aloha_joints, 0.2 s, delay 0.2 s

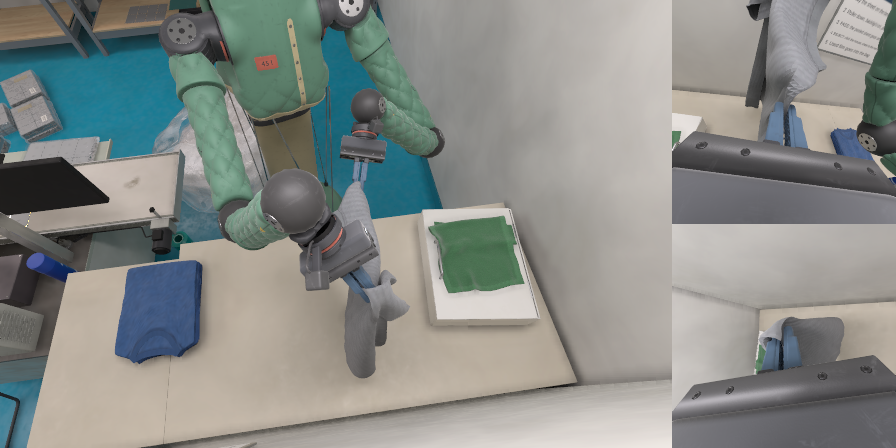R joints 68 3 -15 87 32 -109 37, 964 -65 753, 55 34 -76, 3 -92 -39, 3. L joints 37 25 -31 140 26 -86 35, 667 47 584, 80 -45 -40, -45 -89 11, 4. Torso joints 925. Base. Camera 1101 -159 1313, -44 14 -89, 36 93 -3
[0.640, 0.434, -0.537, 2.440, 0.449, -1.502, 0.615, 0.04, 1.185, 0.060, -0.269, 1.515, 0.565, -1.901, 0.642, 0.02, 0.925, 0.000, 0.000, 0.000]

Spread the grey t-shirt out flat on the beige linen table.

[0.822, 0.412, -0.453, 2.415, 0.775, -1.756, 0.697, 0.00, 1.175, 0.000, -0.192, 1.405, 0.636, -1.891, 0.690, 0.00, 0.926, 0.000, 0.000, 0.000]
